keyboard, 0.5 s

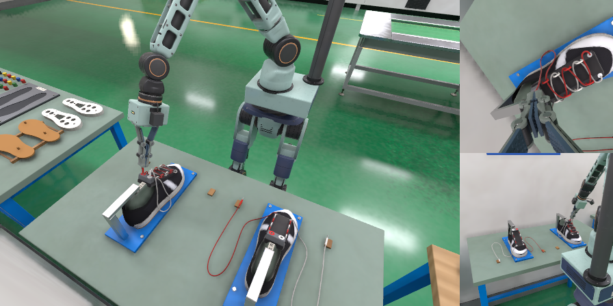R -258 514 478, -21 89 -41, 63 44 64, 0. Base. Camera 698, 1 71 71, 100 -2 0

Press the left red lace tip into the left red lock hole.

> d2 r3
